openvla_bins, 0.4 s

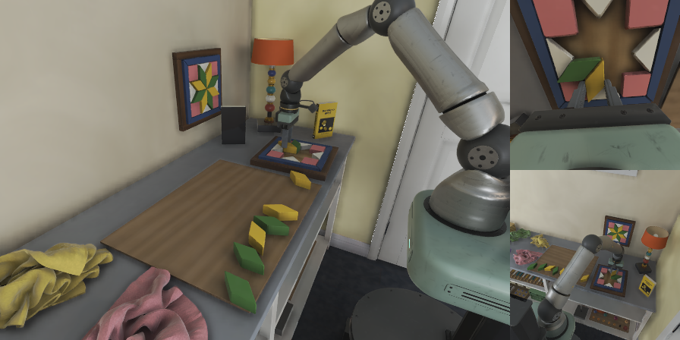R 118 -103 1075, -3 89 46, -40 41 -82, 35. Base. Camera 446, 3 -89 -46

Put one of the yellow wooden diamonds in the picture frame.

128 130 129 128 128 128 67 128 128 128
